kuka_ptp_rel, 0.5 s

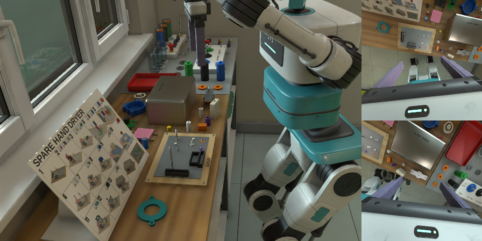R joints 10 105 12 119 -66 101 -148, 313 -400 279, 0 0 -100, 0 -100 0, 128. L joints 126 6 -90 83 126 -98 79, 371 -33 364, 0 0 -100, 0 -100 0, 128. Torso joints 312. Base. Camera 532 1066 764, -7 -87 -50, -99 13 -8

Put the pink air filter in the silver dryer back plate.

SET_base({forward 0.0, left 0.0, turn_left 8.78})
